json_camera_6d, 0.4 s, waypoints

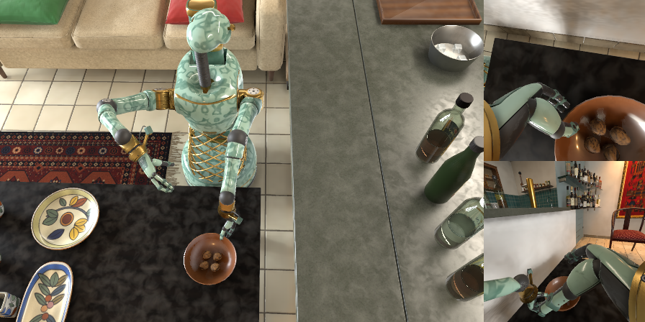R -236 50 1321, 79 34 51, 6 79 -61, 81, tips 13 -10 103, 18 89 104, 3 90 105. L -67 290 1527, -37 90 22, -42 5 -91, 29, tips 13 -18 104, 18 -59 105, 4 -61 105. Camera 1905, -3 -52 -85
{"right": {"position": [-0.236, 0.050, 1.321], "rotation": [0.609, -0.516, -0.602, 0.062, 0.788, -0.613], "gripper": 0.081, "thumb": [0.013, -0.010, 0.103], "index": [0.018, 0.089, 0.104], "middle": [0.003, 0.090, 0.105]}, "left": {"position": [-0.067, 0.290, 1.527], "rotation": [0.828, 0.431, -0.360, -0.418, 0.045, -0.907], "gripper": 0.029, "thumb": [0.013, -0.018, 0.104], "index": [0.018, -0.059, 0.105], "middle": [0.004, -0.061, 0.105]}}

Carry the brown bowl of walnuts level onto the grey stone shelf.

{"right": {"position": [-0.236, 0.050, 1.321], "rotation": [0.610, -0.517, -0.601, 0.062, 0.787, -0.614], "gripper": 0.081, "thumb": [0.013, -0.010, 0.103], "index": [0.018, 0.089, 0.104], "middle": [0.003, 0.090, 0.105]}, "left": {"position": [-0.071, 0.309, 1.539], "rotation": [0.828, 0.430, -0.361, -0.418, 0.043, -0.907], "gripper": 0.030, "thumb": [0.012, -0.018, 0.104], "index": [0.018, -0.061, 0.105], "middle": [0.004, -0.060, 0.106]}}
